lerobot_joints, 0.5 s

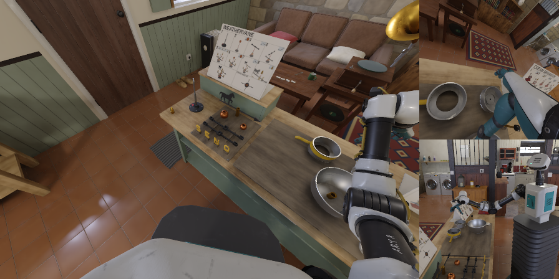R joints 41 35 76 3 -97 48, 525 -555 221, -3 7 -100, 42 -90 -8, 96, tips 15 -36 106, 21 129 107, 4 131 108, -12 131 104, -31 125 83. Torso joints 345. Base. Camera 87 12 677, 59 10 -80, 17 -99 -1
{"j1.pos": 41.4, "j2.pos": 34.7, "j3.pos": 76.1, "j4.pos": 3.0, "j5.pos": -96.8, "j6.pos": 47.8, "grip.pos": 100, "thumb_x.pos": 15.1, "thumb_y.pos": -36.3, "thumb_z.pos": 105.6, "index_x.pos": 20.9, "index_y.pos": 129.5, "index_z.pos": 107.1, "middle_x.pos": 3.9, "middle_y.pos": 130.8, "middle_z.pos": 107.7, "ring_x.pos": -12.4, "ring_y.pos": 130.9, "ring_z.pos": 104.2, "little_x.pos": -30.8, "little_y.pos": 125.4, "little_z.pos": 82.9, "t1.pos": 345.2, "forward.pos": 0.0, "left.pos": 0.0, "turn_left.pos": 0.0}

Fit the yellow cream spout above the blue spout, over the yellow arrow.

{"j1.pos": 41.5, "j2.pos": 34.4, "j3.pos": 76.2, "j4.pos": 2.7, "j5.pos": -96.9, "j6.pos": 47.9, "grip.pos": 100, "thumb_x.pos": 15.4, "thumb_y.pos": -36.4, "thumb_z.pos": 105.4, "index_x.pos": 20.8, "index_y.pos": 129.0, "index_z.pos": 107.7, "middle_x.pos": 3.9, "middle_y.pos": 131.1, "middle_z.pos": 107.0, "ring_x.pos": -12.4, "ring_y.pos": 130.9, "ring_z.pos": 104.3, "little_x.pos": -30.5, "little_y.pos": 125.0, "little_z.pos": 83.4, "t1.pos": 345.2, "forward.pos": 1.1, "left.pos": 4.5, "turn_left.pos": 0.7}
